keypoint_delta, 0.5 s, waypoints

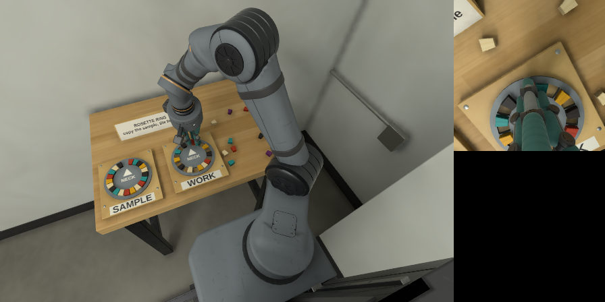R -125 642 486, -1 99 15, 84 -7 54, 17. Base. Head -22 56. Camera 682, 0 83 56, 100 0 0

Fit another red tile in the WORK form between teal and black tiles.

R499501518507500468498505462 B500500500 E500499
